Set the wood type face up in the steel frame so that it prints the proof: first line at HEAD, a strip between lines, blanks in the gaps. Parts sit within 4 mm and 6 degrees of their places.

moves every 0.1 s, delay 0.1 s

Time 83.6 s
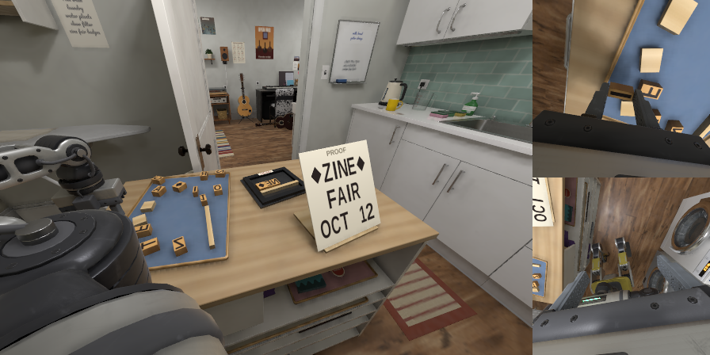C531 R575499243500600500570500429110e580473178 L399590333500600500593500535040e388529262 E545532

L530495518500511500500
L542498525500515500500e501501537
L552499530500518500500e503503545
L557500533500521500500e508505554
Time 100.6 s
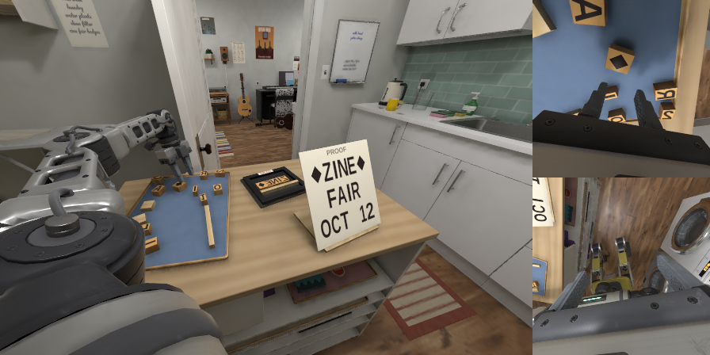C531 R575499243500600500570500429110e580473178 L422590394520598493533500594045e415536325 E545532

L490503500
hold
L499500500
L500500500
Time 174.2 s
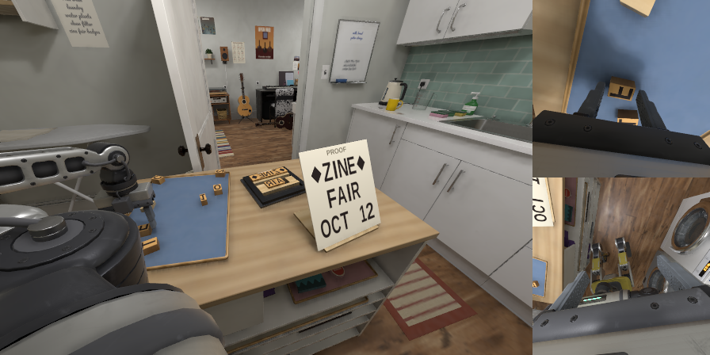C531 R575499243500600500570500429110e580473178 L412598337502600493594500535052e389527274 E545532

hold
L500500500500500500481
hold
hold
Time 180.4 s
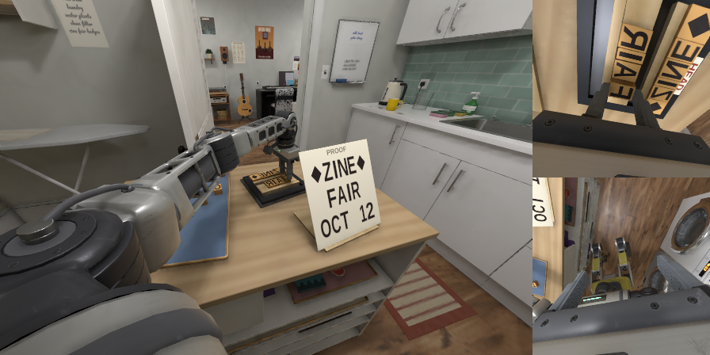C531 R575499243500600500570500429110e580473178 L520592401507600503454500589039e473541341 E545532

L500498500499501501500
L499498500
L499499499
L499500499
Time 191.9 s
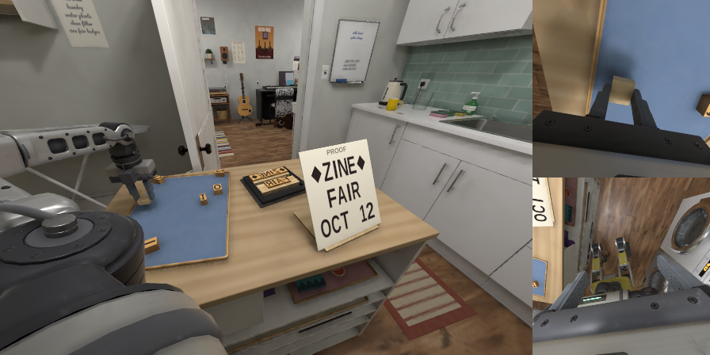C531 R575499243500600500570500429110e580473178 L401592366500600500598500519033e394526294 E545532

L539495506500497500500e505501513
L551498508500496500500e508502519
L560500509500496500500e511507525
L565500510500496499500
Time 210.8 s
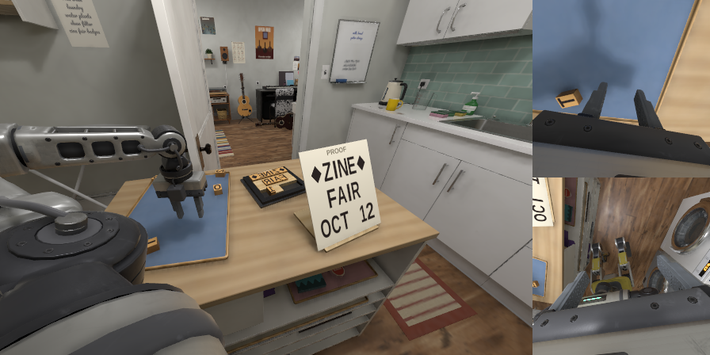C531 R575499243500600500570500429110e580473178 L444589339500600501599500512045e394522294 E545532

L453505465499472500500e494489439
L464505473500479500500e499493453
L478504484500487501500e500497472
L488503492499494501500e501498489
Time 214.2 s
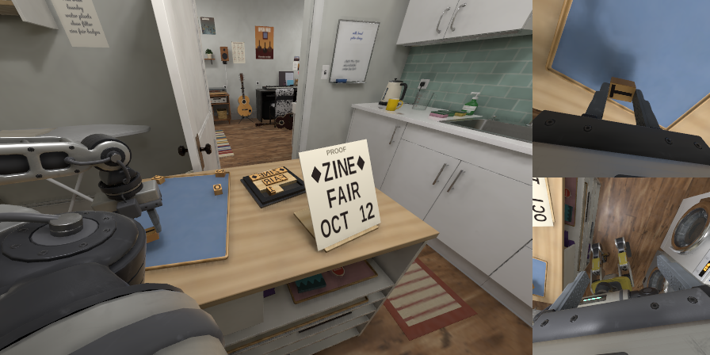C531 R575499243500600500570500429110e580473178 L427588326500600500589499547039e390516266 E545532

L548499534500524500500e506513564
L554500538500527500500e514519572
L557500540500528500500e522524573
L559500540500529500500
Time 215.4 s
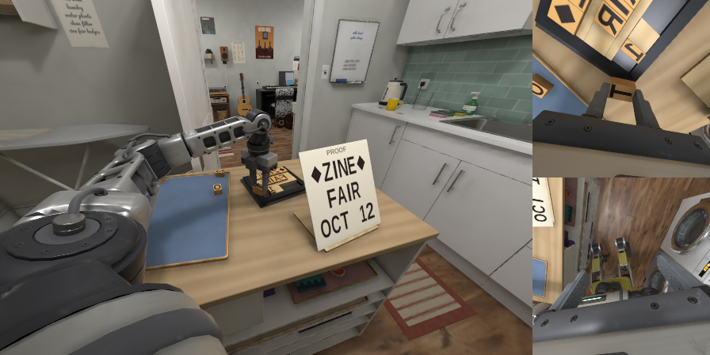C531 R575499243500600500570500429110e580473178 L498587375499600499574500433039e438544337 E545532

L541505530502521499500
L529504523501515499500
L517503515501509500500
L508502508501504500500
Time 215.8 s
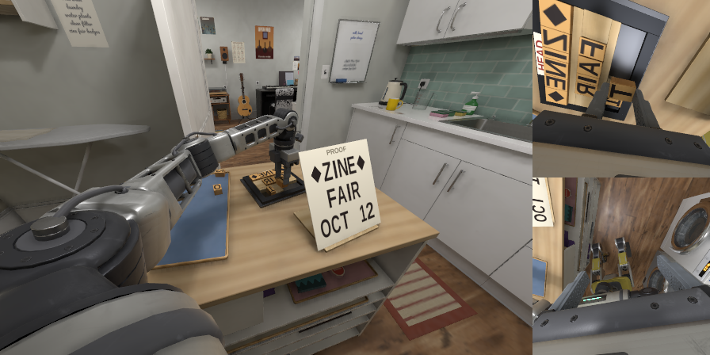C531 R575499243500600500570500429110e580473178 L516588387500600499550500413039e462544342 E545532

L502501504
L499501501501500500500
hold
hold
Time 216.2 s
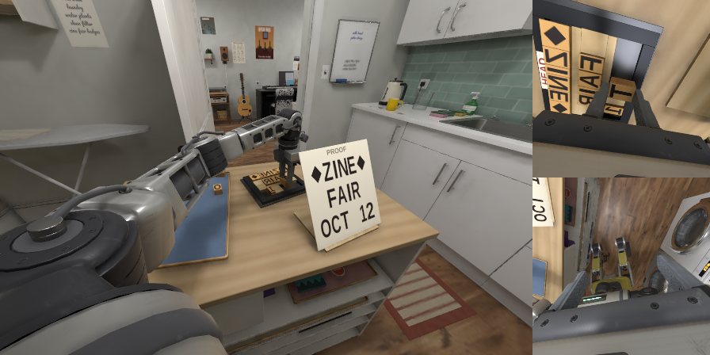C531 R575499243500600500570500429110e580473178 L519589389500600500546501411039e465544342 E545532

hold
L500500501
L500502501
L500504500
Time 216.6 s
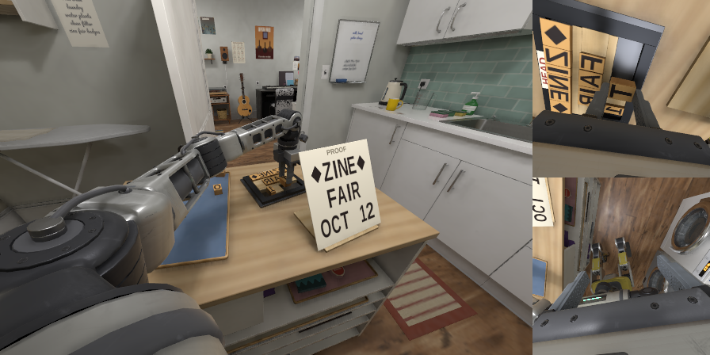C531 R575499243500600500570500429110e580473178 L518589390500600501546501411039e465544342 E545532

L499505500
L500505500
L500506500
L500505500
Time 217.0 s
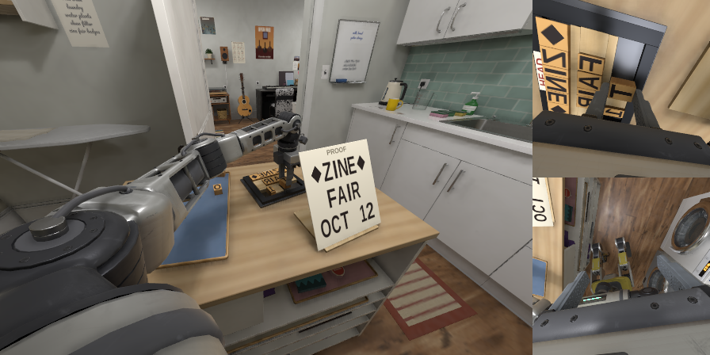C531 R575499243500600500570500429110e580473178 L518592389500600501546501411039e465545342 E545532

L500503500
hold
L500501501
hold
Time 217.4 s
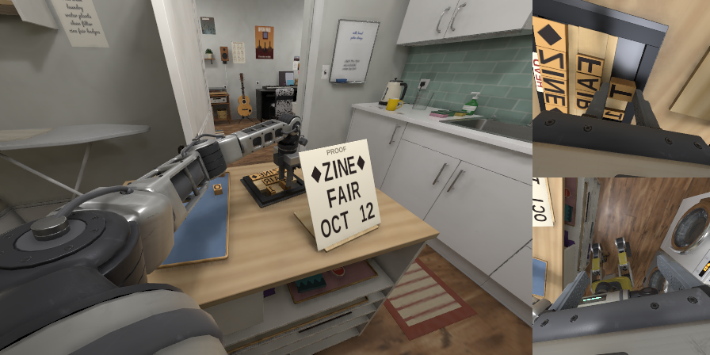C531 R575499243500600500570500429110e580473178 L518593390500600501546501411039e465545342 E545532

L499500501
L499501501
L500503500
L499505500
L499506500
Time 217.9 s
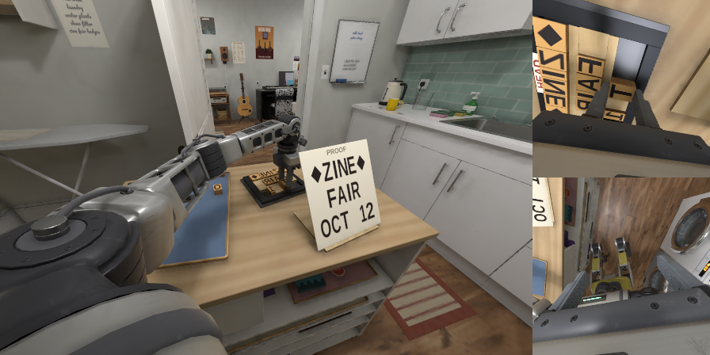C531 R575499243500600500570500429110e580473178 L518593390500600501546501411039e465546342 E545532

L498505499
L498505499
L499504500
hold
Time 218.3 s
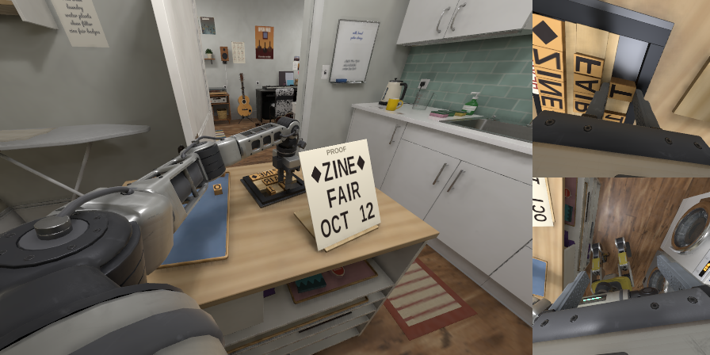C531 R575499243500600500570500429110e580473178 L517596390500600501546501411039e464547341 E545532

hold
L500501500
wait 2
L500500500500500500510
L500500500500500500506
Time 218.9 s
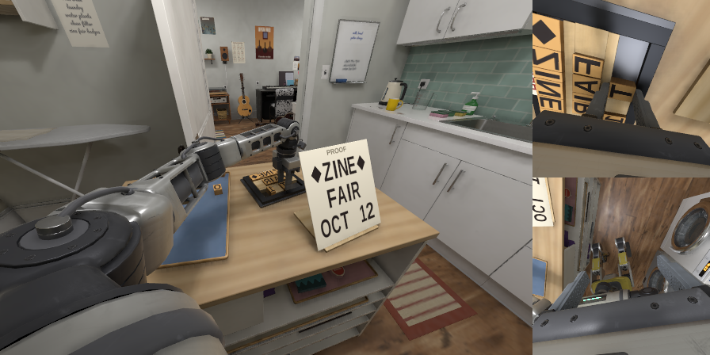C531 R575499243500600500570500429110e580473178 L517596390500600501546501411039e464547341 E545532

hold
hold
hold
hold
L500497500
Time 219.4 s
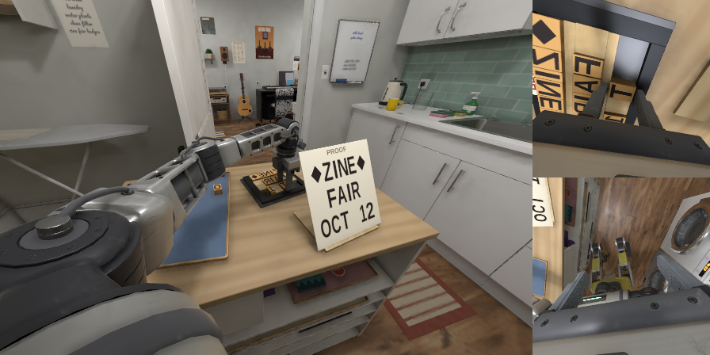C531 R575499243500600500570500429110e580473178 L517596390500600501546501411045e464547341 E545532

L500493500
L498489500
L495486501500499499500
L487486502501497499500
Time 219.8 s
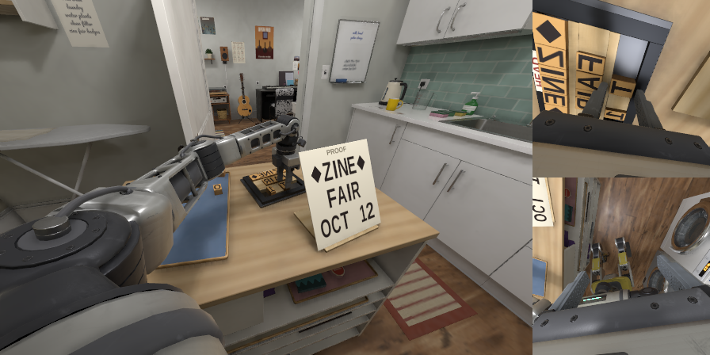C531 R575499243500600500570500429110e580473178 L517593390500600501546501411045e463546342 E545532

L476487503501496499500
L461492505501493497500
L449496506502491496500
L439499507502489496500
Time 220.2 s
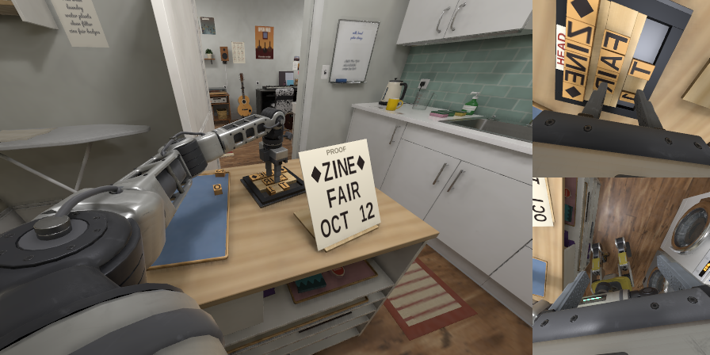C531 R575499243500600500570500429110e580473178 L504588391503600503554501416045e453544341 E545532

L433500508503488496500
L430500509503487496500
L429500508503486496500
L429500508503487496500
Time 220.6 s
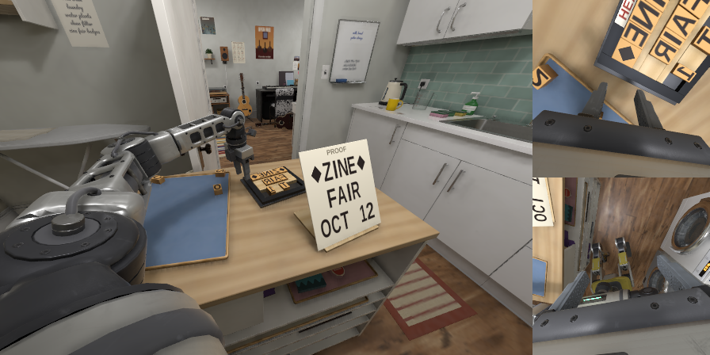C531 R575499243500600500570500429110e580473178 L475588395508599508569501427045e430542334 E545532

L429499509504487496500
L429499509504487497500
L429500508504487497500
L430500508505487497500
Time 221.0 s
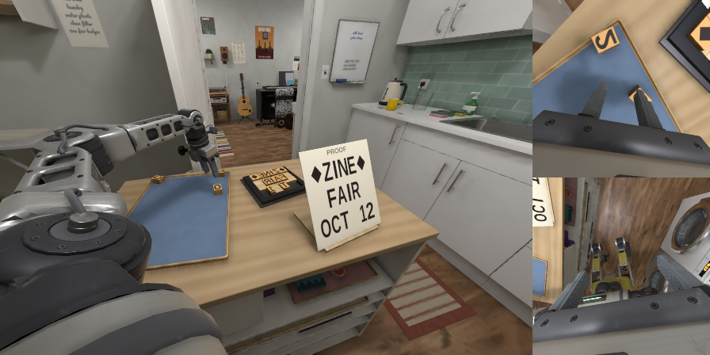C531 R575499243500600500570500429110e580473178 L444588399511598516582500442045e413535324 E545532

L430500509505487498500
L430501509505487498500
L431502508505487498500
L435502507505488498500
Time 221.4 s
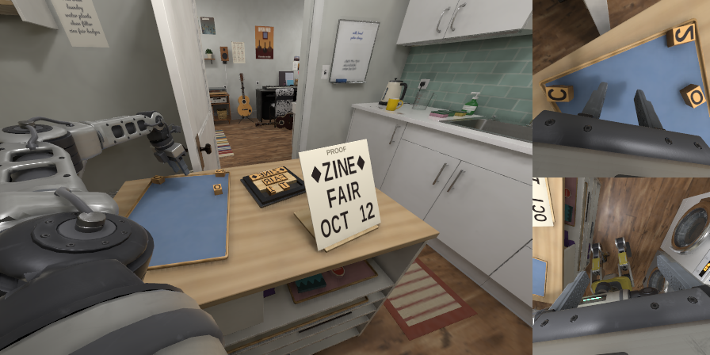C531 R575499243500600500570500429110e580473178 L413588403511596526591500459045e407530317 E545532

L444503507504490499500
L458505506503492500500
L471505504502494500500
L483503502501497500500
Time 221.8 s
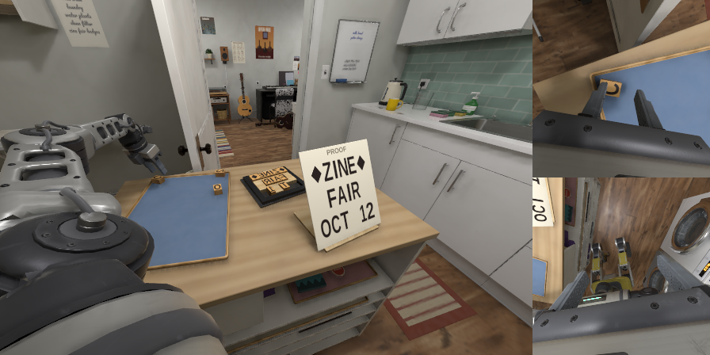C531 R575499243500600500570500429110e580473178 L391590405509594532596500473045e408532319 E545532

L492502501501498500500
hold
hold
hold
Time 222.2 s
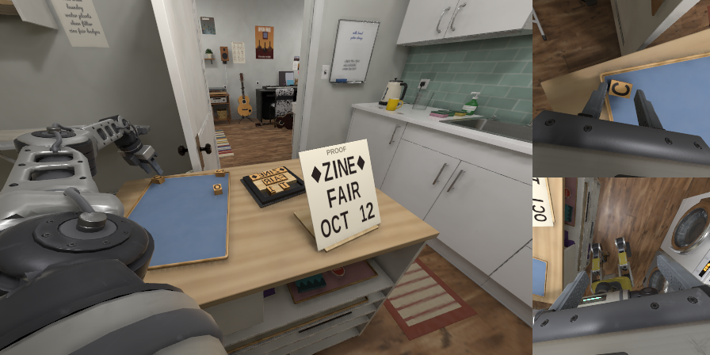C531 R575499243500600500570500429110e580473178 L388591406509594533597500475045e410534320 E545532

L500504500500501500507
L500509500
L501513500
L501514500
L501512500
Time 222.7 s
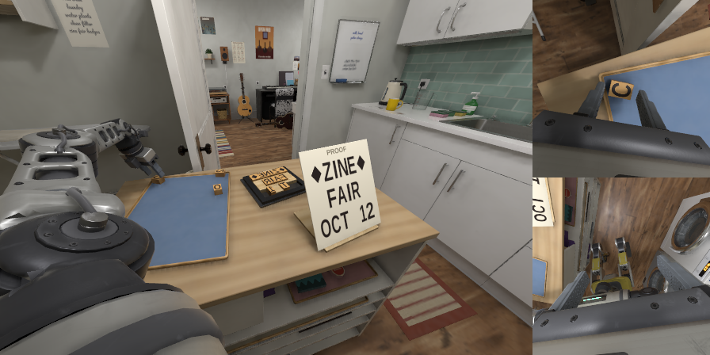C531 R575499243500600500570500429110e580473178 L388594406509594533597500474052e410534321 E545532

L500508500
L500504500
hold
hold
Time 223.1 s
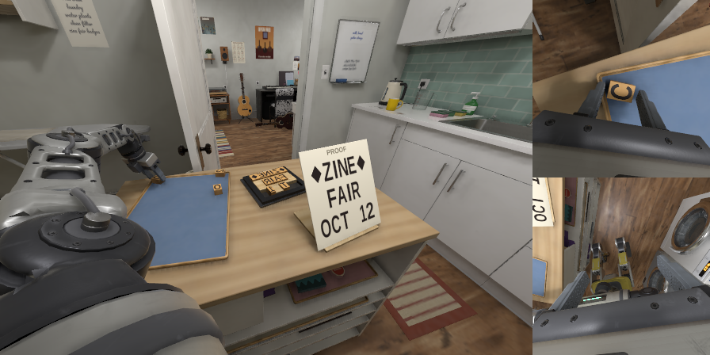C531 R575499243500600500570500429110e580473178 L388598406509594533597500474052e411535322 E545532

hold
L500500500500500500481
hold
hold
hold
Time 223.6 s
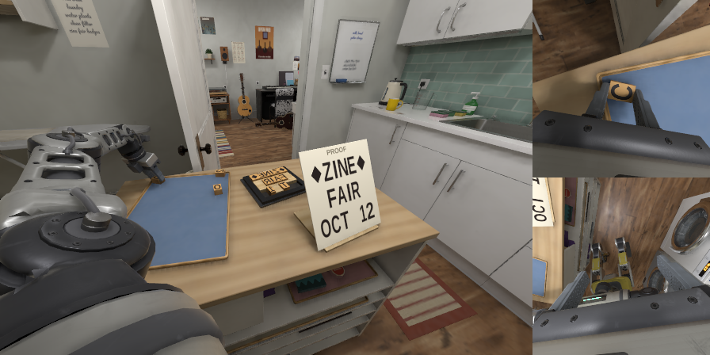C531 R575499243500600500570500429110e580473178 L388598406509594533597500474039e411535322 E545532

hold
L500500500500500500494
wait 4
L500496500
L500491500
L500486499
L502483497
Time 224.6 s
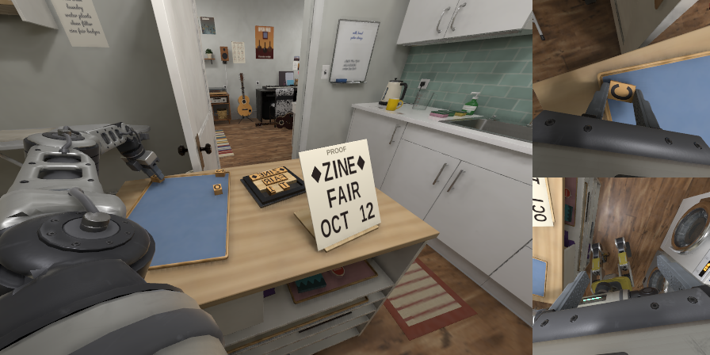C531 R575499243500600500570500429110e580473178 L388595406509594533597500474039e410535321 E545532

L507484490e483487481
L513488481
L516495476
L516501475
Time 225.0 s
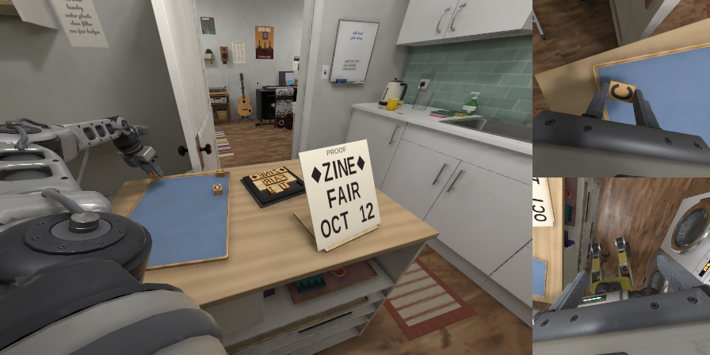C531 R575499243500600500570500429110e580473178 L392590400508594534597501474039e404529313 E545532

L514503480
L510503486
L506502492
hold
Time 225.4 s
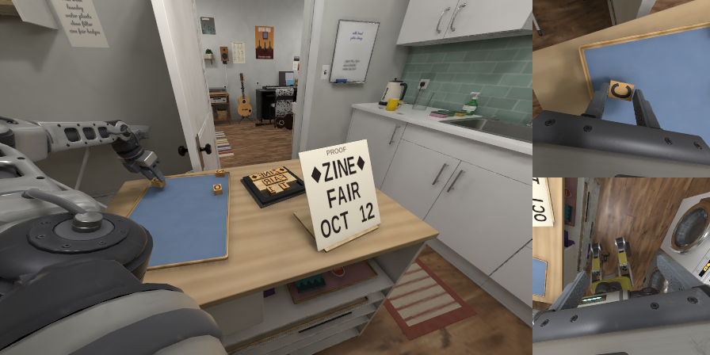C531 R575499243500600500570500429110e580473178 L397591392509594533597500474034e399523304 E545532

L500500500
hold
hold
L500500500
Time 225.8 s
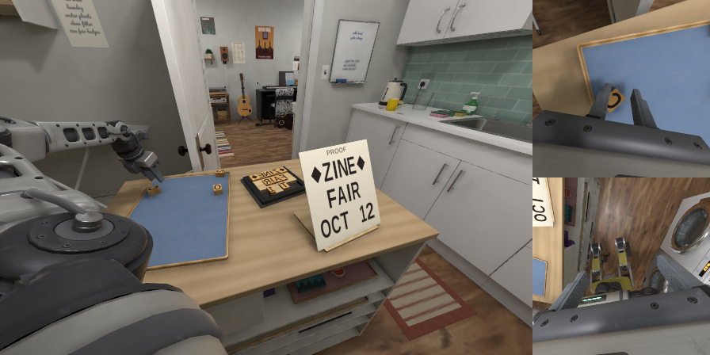C531 R575499243500600500570500429110e580473178 L397591392509594533597500474033e398523304 E545532

L499500499498503501500
L498501496494511502500
L496502494489521504500
L494503491484530508500
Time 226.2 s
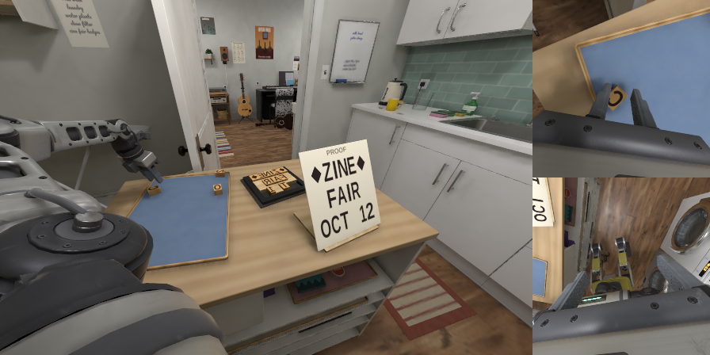C531 R575499243500600500570500429110e580473178 L397591391510596526593500463033e399524305 E545532

L493503490483532511500
L494503491486528510500
L495502493491520508500
L497501496496510504500
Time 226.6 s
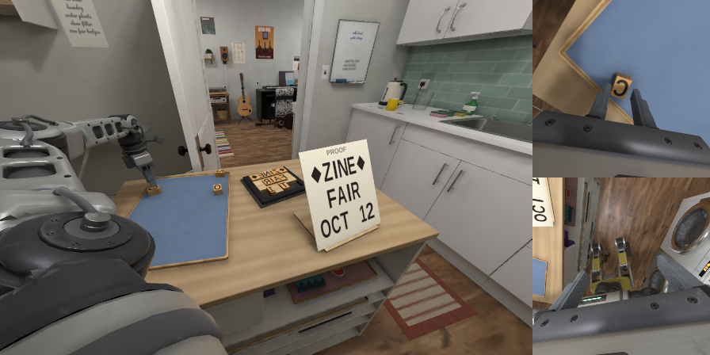C531 R575499243500600500570500429110e580473178 L394592387503600502569500428033e405529315 E545532

hold
hold
L501503501500501501507
L501508502500502501500
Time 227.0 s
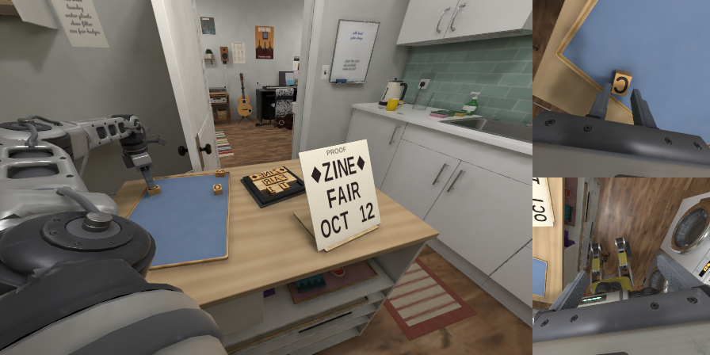C531 R575499243500600500570500429110e580473178 L393592386500600500565500424033e406529316 E545532

L501512502500502500500
L500514501
L500511500
L500507500
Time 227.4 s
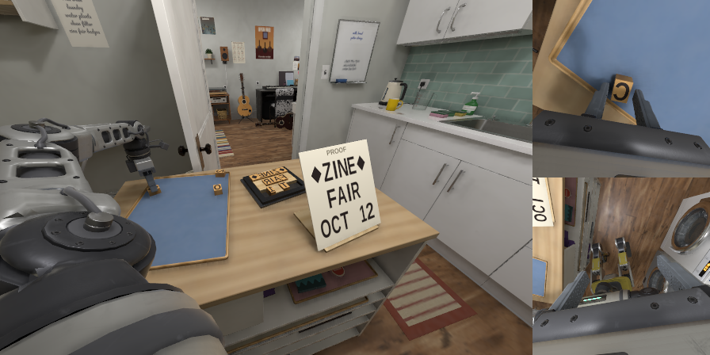C531 R575499243500600500570500429110e580473178 L394597387500600500563500423040e407530317 E545532

L500503500
hold
hold
L500500500500500500481
hold
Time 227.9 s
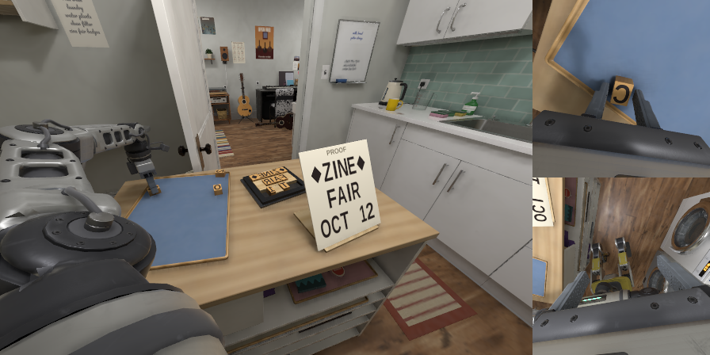C531 R575499243500600500570500429110e580473178 L394599387500600500563500423040e407531317 E545532

hold
hold
hold
L500500500500500500493
L500500500500500500504
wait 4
L500496500
L500492500
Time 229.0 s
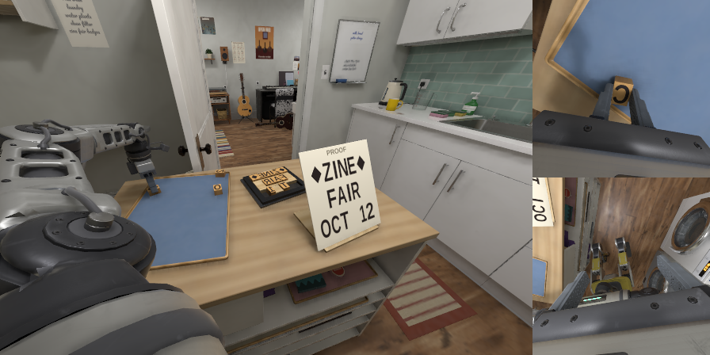C531 R575499243500600500570500429110e580473178 L394599387500600500563500423027e407531317 E545532

L500486500
L501483499
L504485497
L506488496
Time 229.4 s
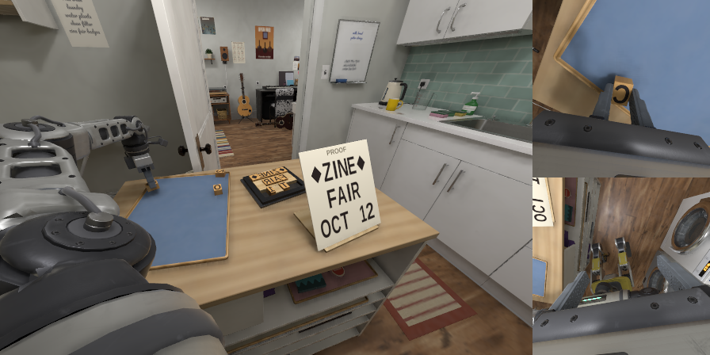C531 R575499243500600500570500429110e580473178 L394593387500600500563500423027e406529316 E545532

L507494495
L508500494
L507503495
L505503497
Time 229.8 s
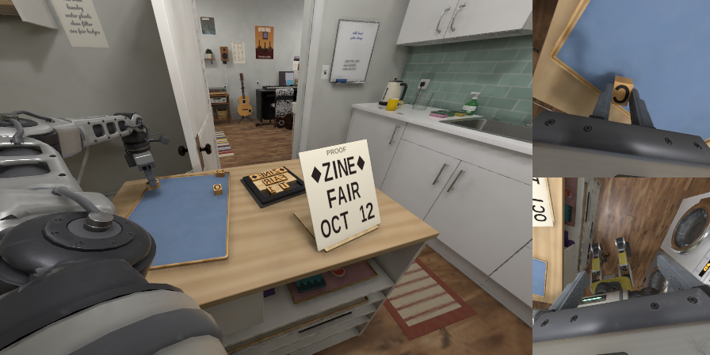C531 R575499243500600500570500429110e580473178 L397591384500600500563500423027e404527314 E545532

L502502498500499500500
hold
hold
hold
L500506500
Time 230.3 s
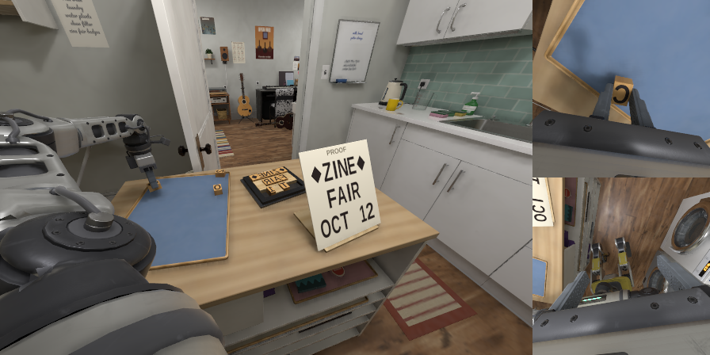C531 R575499243500600500570500429110e580473178 L398591384500600500564500423027e404526313 E545532

L500512500500501500500
L500514500
L500511500
hold
